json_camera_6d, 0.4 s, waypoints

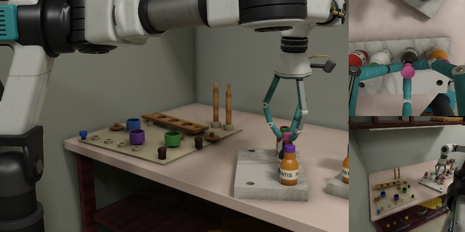R 273 45 1126, 1 95 30, -68 23 -69, 18, tips 0 -14 199, 15 8 198, -14 9 199. Base. Camera 467, -3 -97 -26
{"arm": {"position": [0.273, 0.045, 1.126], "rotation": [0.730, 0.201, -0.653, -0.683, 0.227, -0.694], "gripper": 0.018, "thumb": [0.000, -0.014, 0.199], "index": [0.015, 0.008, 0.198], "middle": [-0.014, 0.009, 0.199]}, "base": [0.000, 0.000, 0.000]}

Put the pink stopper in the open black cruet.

{"arm": {"position": [0.273, 0.063, 1.131], "rotation": [0.736, 0.190, -0.650, -0.677, 0.231, -0.699], "gripper": 0.004, "thumb": [0.000, 0.004, 0.192], "index": [-0.008, -0.005, 0.188], "middle": [0.009, -0.005, 0.188]}, "base": [0.000, 0.000, 0.000]}
